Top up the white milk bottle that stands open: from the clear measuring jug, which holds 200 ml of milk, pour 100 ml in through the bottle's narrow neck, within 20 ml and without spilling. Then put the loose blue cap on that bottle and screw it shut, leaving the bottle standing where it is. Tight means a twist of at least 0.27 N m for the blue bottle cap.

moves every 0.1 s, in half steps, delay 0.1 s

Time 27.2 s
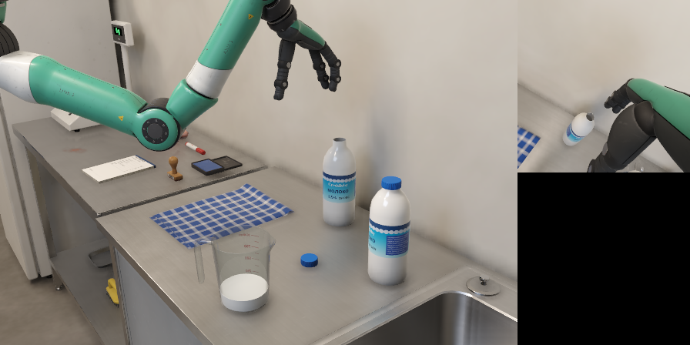C521 R522574565500600500583500555119t521486652i530630654m506630655

hold
Rt500498500i500503499m500501500
Rt500490496i500512494m500507496
Rt499481490i500520488m500512492
Rt500475483i500525481m500522484
Rt501478482i500520482m500523482
Rt502487487i500511489m500515487
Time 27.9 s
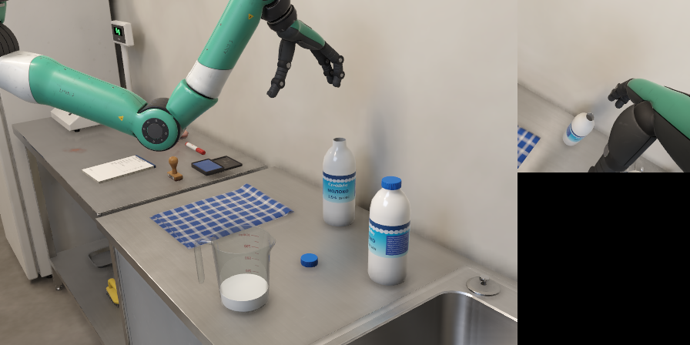C521 R522574565500600500583500555119t521464640i530651640m506647643

Rt498494494i500506494m500509492
Rt499498497i500502497m500504496
Rt499499499
R497504494499498497500
R490508485498494495500t500501500i500500501m500500501
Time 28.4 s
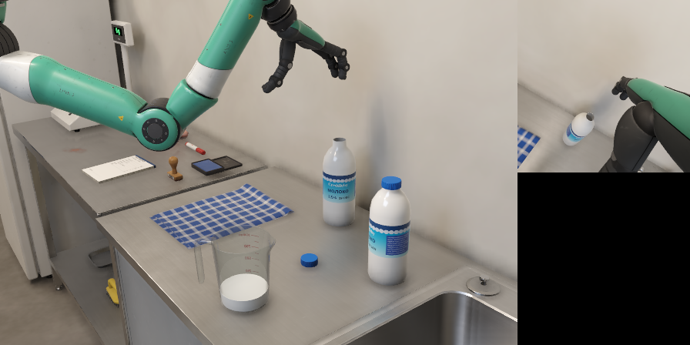C521 R522574565500600500583500555119t521456630i530659631m506660631

R479518468497490489500t500502501m500499500
R469526452495484484500t500504503i500497502m500498501
R461534438495478479500t501501501i500498502m500499501
R455540431494476477500t500504503i500496503m500498502
R455544428493474476500t500503502m500498502
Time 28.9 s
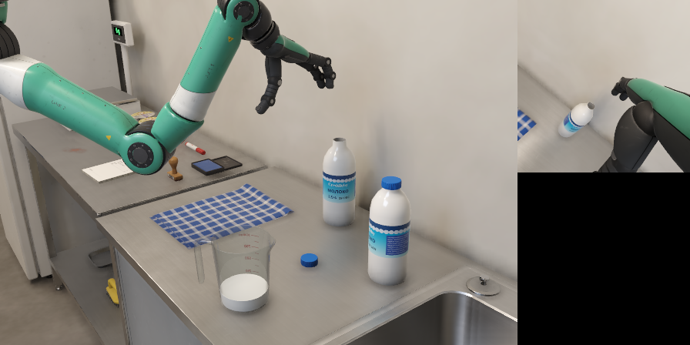C521 R515581553516599497574490567119t521458632i530658633m506659632

R454544425493474476500t500502501i500498501m500499500
R455542424493474476500t500506504i500495503m500497501
R455544424493474476500t500502503i500497503m500496504
R454544425494474477500t500502505i500497504
R452544424494476477500t500501503i500498503m500497504
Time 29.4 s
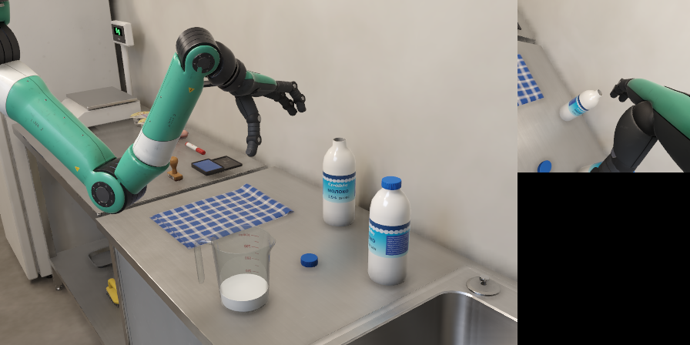C521 R503593532541591498551480584119t521464636i530652637m506655636

R455544424493476476500t500502503i500497503m500496504
R455544424493474476500t500502500i500497501m500499500
R455544424493474476500t500509505i500493503m500497501
R456544425493476476500t500503501i500497502m500496503
R459544428493476476500t500501501i500498503m500497504
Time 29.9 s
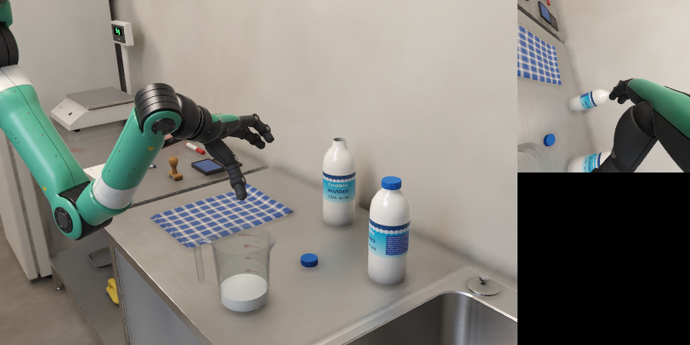C521 R491604512562578505523476594119t521469641i530647641m506651639

R462540432493478478500t500499500m500497504
R469532447495484484500
R480520465497488489500
R490510481t500499499i500498501m500498500
R498502492498498499500t500504501i500495502m500497501
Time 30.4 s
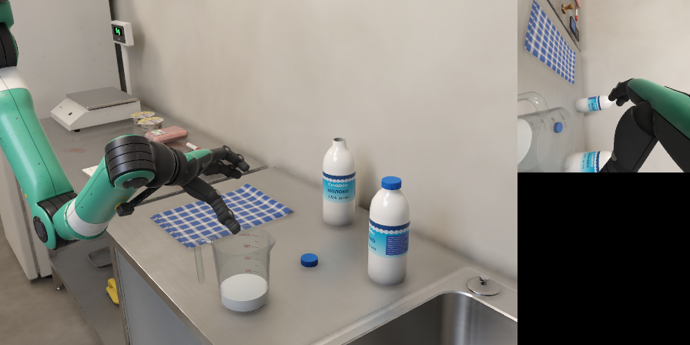C521 R483612498573567513503477597119t521469642i530646643m506647644

R500500500t500501500i501500500m500500501
Ri500502499m500501500
Ri500502499m500501500
R500510500
R499528502500502500500
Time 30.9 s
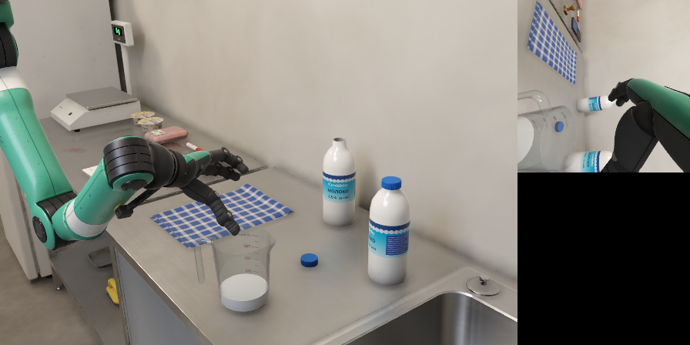C521 R483613497573567513503478598119t521470642i530645643m506646644

R499550502t500501501
R497574501500502500500t500505502i500498501m500498500
R497584501t500502502i500501500m501500500
R497584501t500505502i500497501m500498501
R498574499t500499500i500499501m500499502
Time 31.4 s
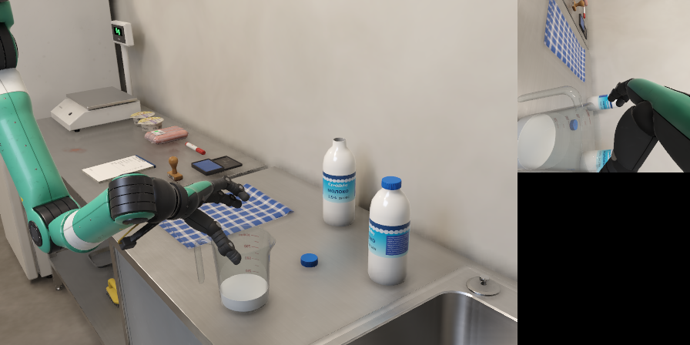C521 R483630498573567512504478597119t521473644i530645644m506646644

R498562499t500502501m499500500
R500546500t500506502i500496502m500498500
R500528500t500499500i500499501m500497502
R499514502t500502501i500499501m500499501
Rt500508503i500494502m500497501
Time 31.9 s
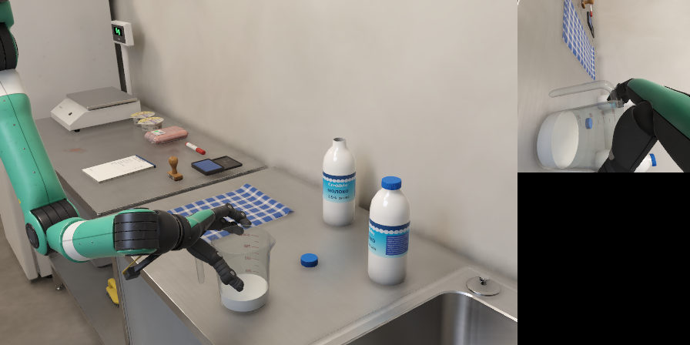C521 R483644497573567512504478597119t521476645i530641646m506643646

Rt501500500i500501500m500501500
Rt500504501i500497501m500498501
Rt500495499i500503500m500500502
Rt500503503i500495504m500493505
Rt500507505i500491506m500489507
Rt500510506i500488507m500488506
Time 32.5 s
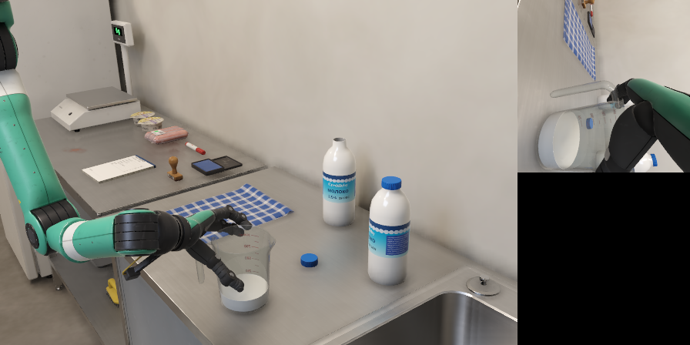C521 R482644498573567512504478597119t521478647i530640647m506641649

Rt500510504i500487504m500488503
Rt500510502i501500500m500488501
Rt501499500i500503499m500488500
Rt500499500i500494502m500499501
Rt500511503i499482504m500495501
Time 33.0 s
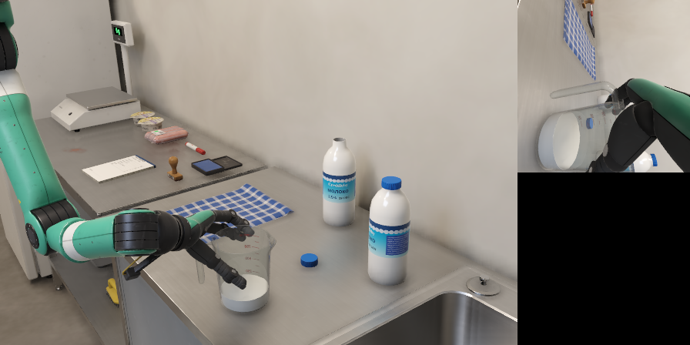C521 R482644498573567512504478597119t521489652i530631652m506624654

Rt500530505i499475504m500493501
Rt501538505i499478503m500488500
Rm500488500
Rt501537504i499479501m500483499
Rt501535505m500484500
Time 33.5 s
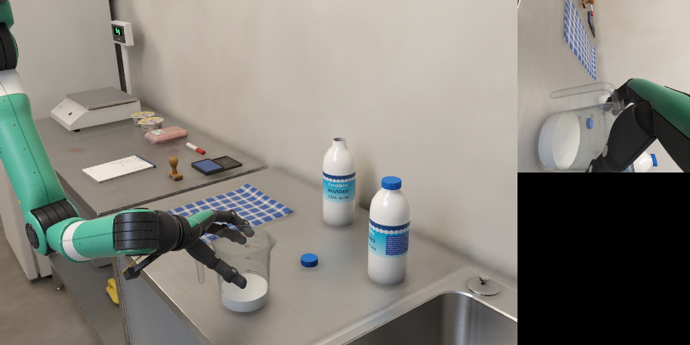C521 R482644498573567512504478598111t521491653i530621655m506624655

Rt501535504
hold
hold
R501492498
R502482501
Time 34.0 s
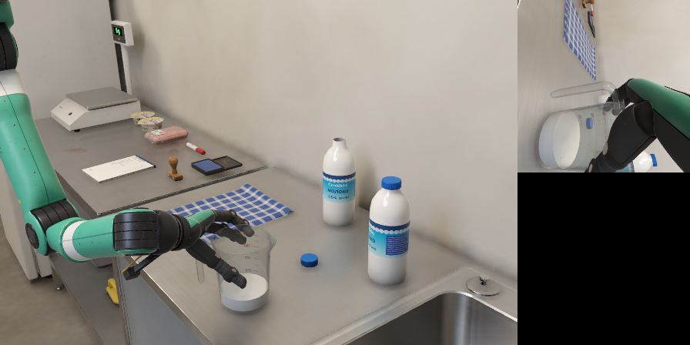C521 R482644498573567512504478598110t522492653i530620654m506624654

R504470509499502502500t499534504i500480502m500483500
R507460520
R515450535500502504500t497534504
R523444551502504508500
R531446569504506509500
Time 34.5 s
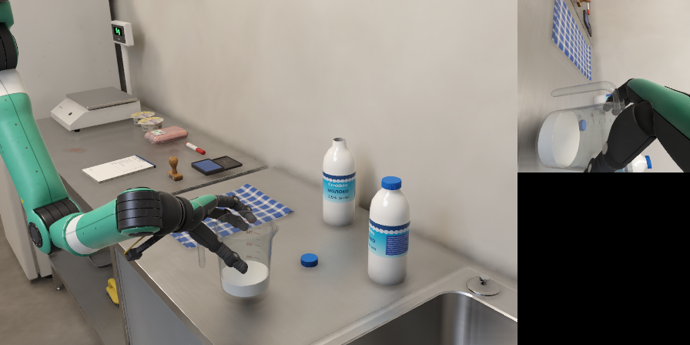C521 R484635502572569510506479598110t523491653i530620654m506624654

R536450581504508509500
R539452589505508512500
R539452591505508512500
R540452590506506510500
R539452591505506512500
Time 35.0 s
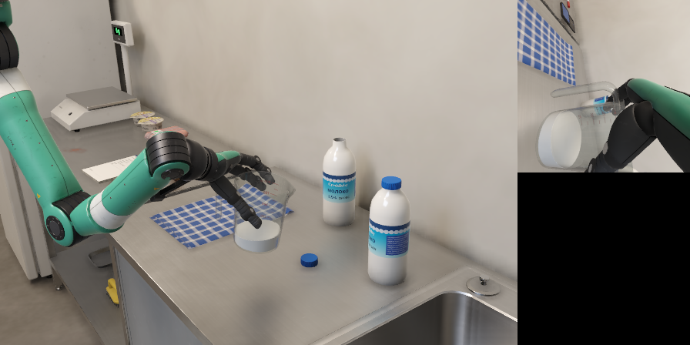C521 R494622524564576508516477596111t522491653i530620654m506624654

R537452592506508514500
R533454595508508515500
R529456595510506519500
R523458596513506523500
R519458596515506526500
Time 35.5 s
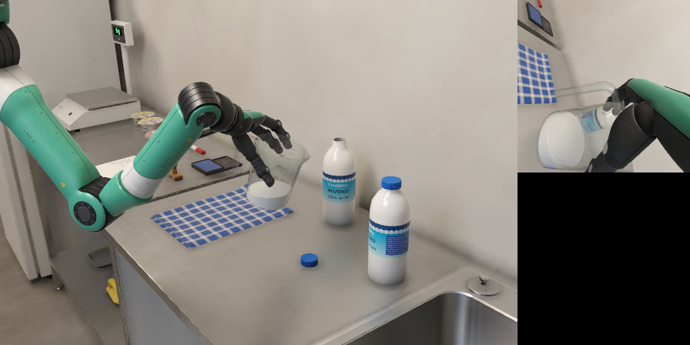C521 R503611550553585508527474593111t522491653i530620654m506624654

R515460599516504529500
R515462599516504529500
R517462595516506529500
R521466584516506529500
R525472572515504526500
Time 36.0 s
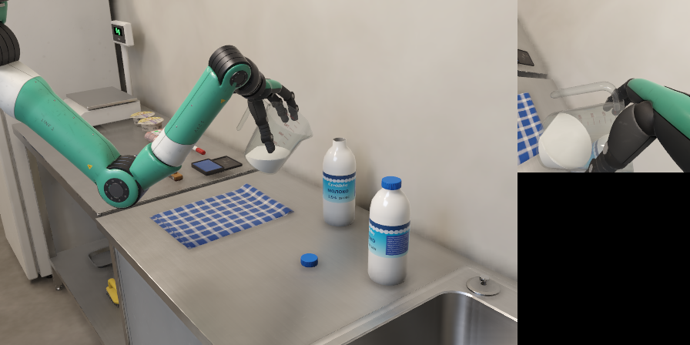C521 R507601577528594518539471587111t521491653i530620654m506624654

R533482556514502521500
R540490540513502518500
R548496521511502517500
R551500511509502514500
R546502504508502511500
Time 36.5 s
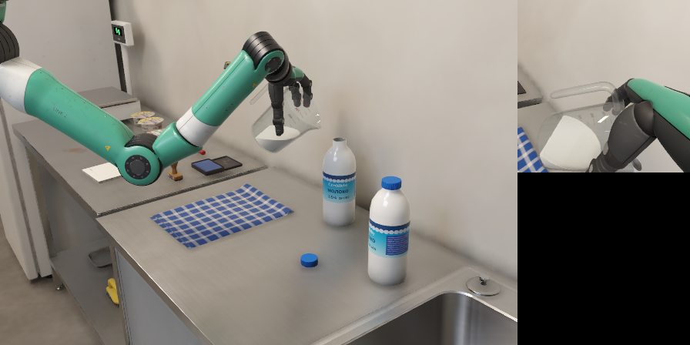C521 R516597592508595529548471583111t521491653i530620654m506624654

R538502502507502508500
R527500501506500506500t499535504i500481502
R516500500503500504500
R507498499
R503498499
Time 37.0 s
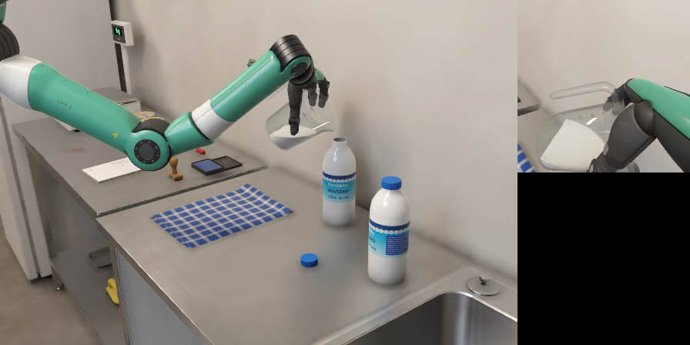C521 R525598594501594534551471581110t520491653i530620654m506624654

hold
hold
Rt501535504m501482501
hold
hold
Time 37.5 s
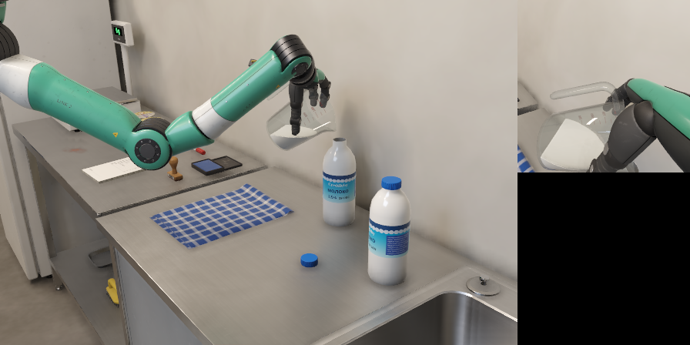C521 R526598593501594533551471581110t520491653i530620654m506624654

hold
hold
Rt502534504i499481502m499481500
hold
hold
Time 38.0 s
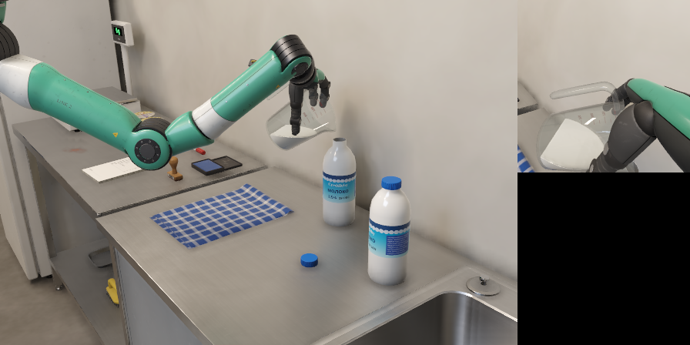C521 R526598593501594533551471581110t520491653i531620654m506624654

R500498500501500503500
hold
hold
hold
hold
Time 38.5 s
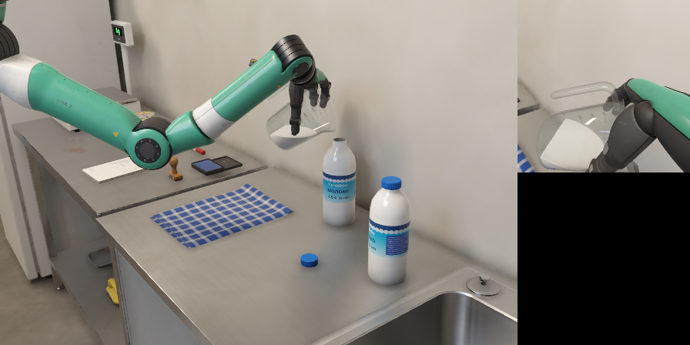C521 R526598594500594534551471581110t521491653i530620654m506624654

hold
hold
hold
hold
hold
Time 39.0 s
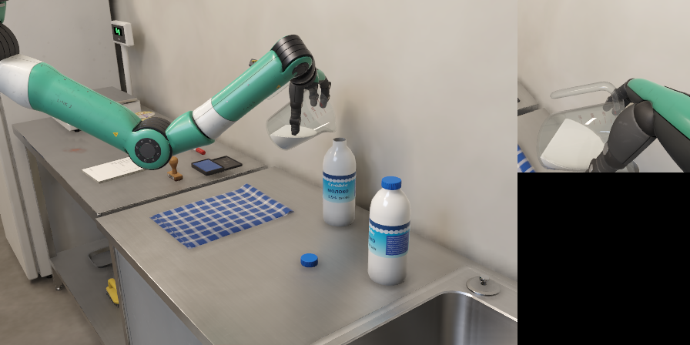C521 R526598594500594534551471581110t521491653i530620654m506624654

hold
hold
R500498500502500501500
R501498498503500504500
R504500497502502505500
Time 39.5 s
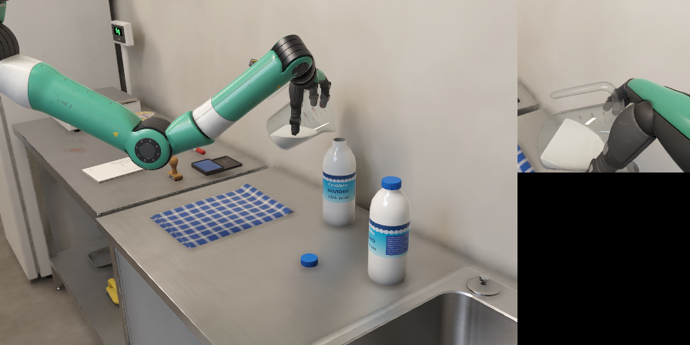C521 R526598594500594534551471581110t521491653i530620654m506624654

R504500497503502506500
R504500497503500506500
R505498496504500505500
R505500498503500506500t502534504i499482502
R505502498503502506500
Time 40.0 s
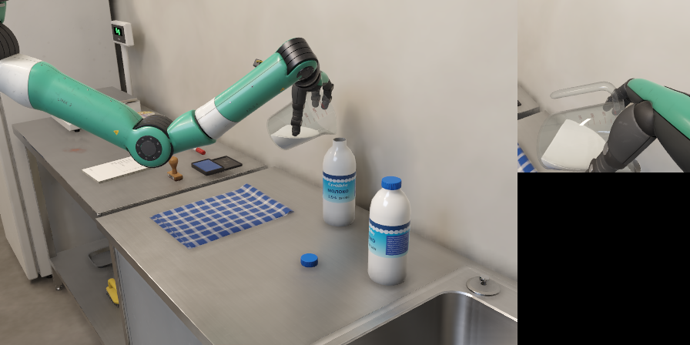C521 R526599593496593536553471580110t521491653i530620654m506624654

R504500497503502506500
R503500495
R504500497503500504500
R503500499503500504500
hold
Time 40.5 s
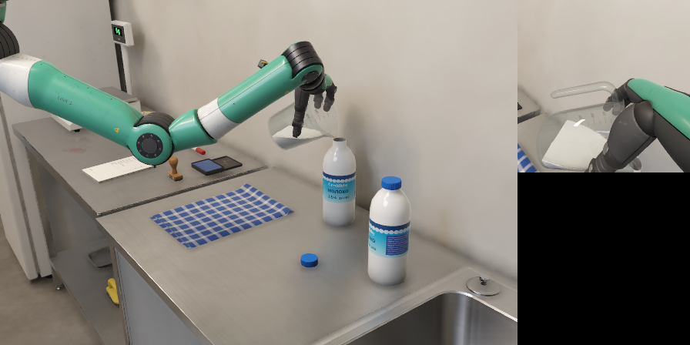C521 R527600592492592539555472579110t521491653i530620654m505624654

R501496498501500503500
hold
hold
hold
hold
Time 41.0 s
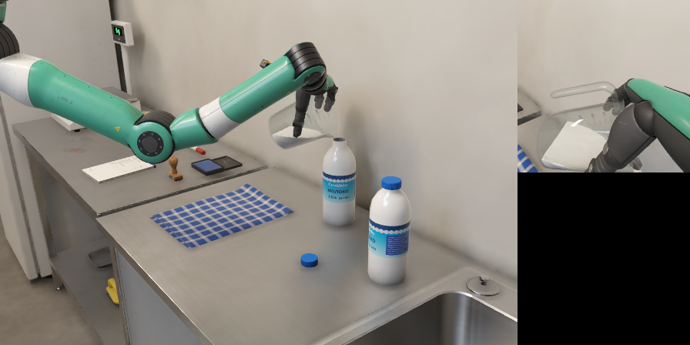C521 R528600592490591539555472578110t521491653i530620654m505624654

hold
hold
Rt500534504m501481501
hold
hold
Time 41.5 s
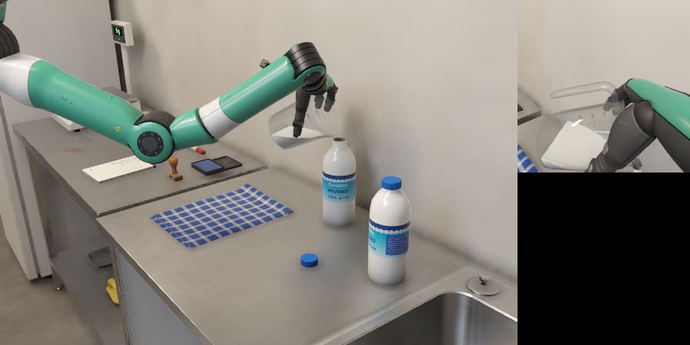C521 R528600592491592539556472578110t521491653i530620654m505624654

hold
hold
hold
hold
hold
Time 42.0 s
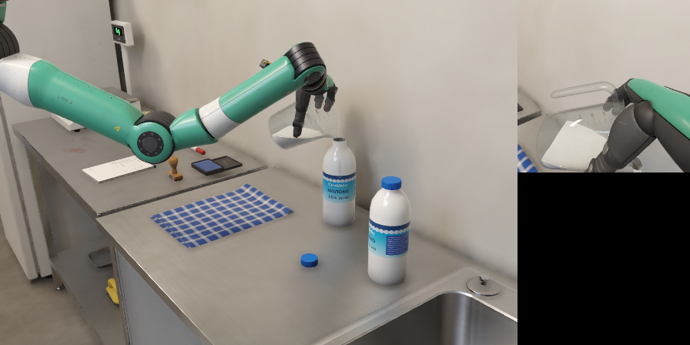C521 R528600592491592539556472578110t521491653i530620654m506624655

hold
hold
hold
hold
R501496498501500503500
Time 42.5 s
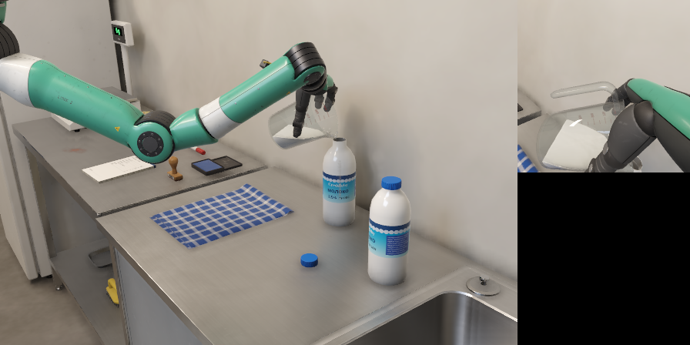C521 R528600592491592539556472578110t521491653i530620654m506624655

R501496498503500504500
R501494498504500505500
R501494498t499534504i499482502
R502494496503498504500
R501496498503498504500
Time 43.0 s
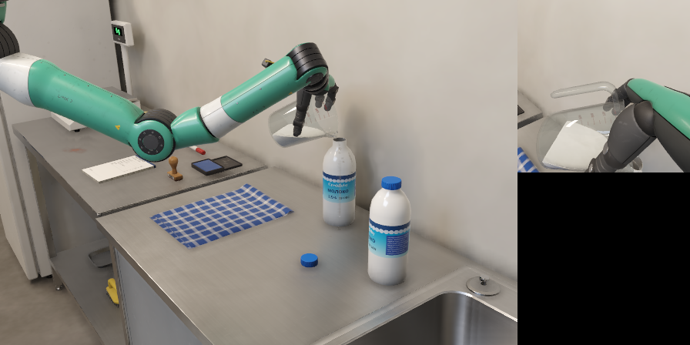C521 R528599592488591541556472578110t521491653i530620654m506624655

R501496498503500504500
hold
R501496498501500503500
hold
R500496500501500503500
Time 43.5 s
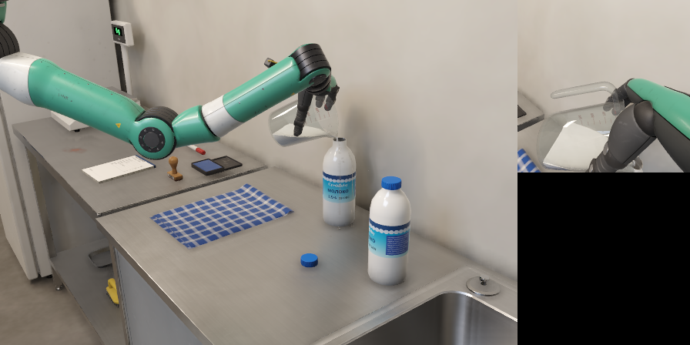C521 R528599592486590542556472578110t520491653i530620654m506624655

R500496500
R502496501502500501500
hold
R501498498501500503500
R501496498503500504500
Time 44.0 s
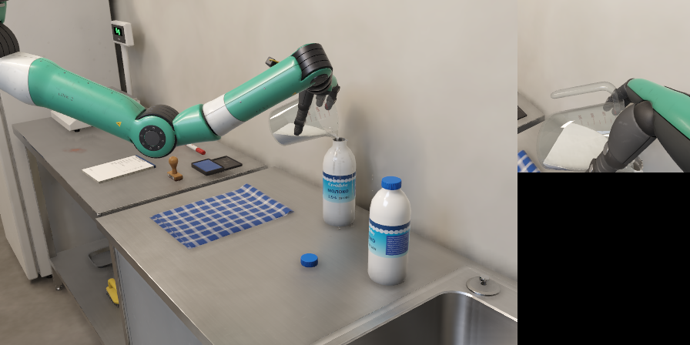C521 R528598592485589543556472578110t520491653i530620654m506624655

hold
hold
R500496500501500503500
hold
R501496498
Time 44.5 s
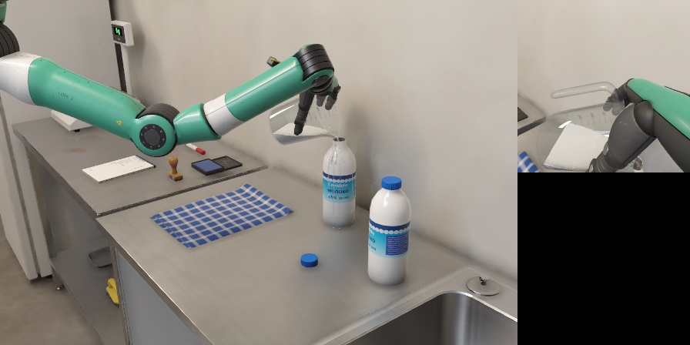C521 R529598592483588544557472577110t520491653i530620654m506624655

R501498498501500503500
hold
R500496500
R500494500502500501500
hold
